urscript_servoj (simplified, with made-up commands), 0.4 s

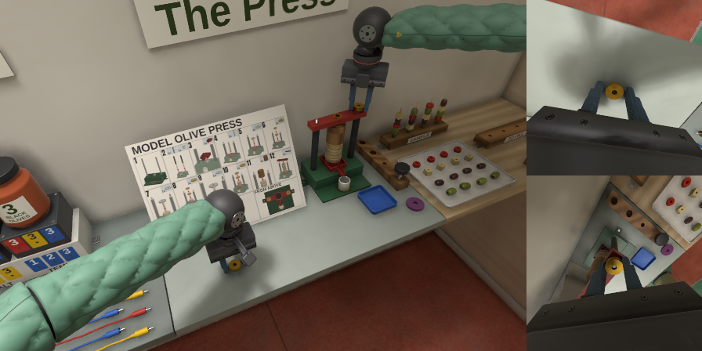R joints 128 33 -123 83 -58 84 82, 872 -217 237, 0 0 -100, -67 -74 0, 29. L joints 118 51 -123 118 101 -73 61, 679 240 15, 0 0 -100, 0 100 0, 40. Torso joints 562. Base. Camera 238 300 725, 69 -24 -69, -38 -92 -6
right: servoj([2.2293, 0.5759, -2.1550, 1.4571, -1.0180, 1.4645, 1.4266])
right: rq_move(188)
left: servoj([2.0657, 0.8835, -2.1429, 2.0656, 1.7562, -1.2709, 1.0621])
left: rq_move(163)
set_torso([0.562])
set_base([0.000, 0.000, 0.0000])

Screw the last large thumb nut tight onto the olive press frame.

right: servoj([2.2288, 0.5745, -2.1553, 1.4531, -1.0164, 1.4669, 1.4336])
right: rq_move(126)
left: servoj([2.0654, 0.8840, -2.1424, 2.0644, 1.7578, -1.2714, 1.0601])
left: rq_move(211)
set_base([0.000, 0.000, 0.0003])
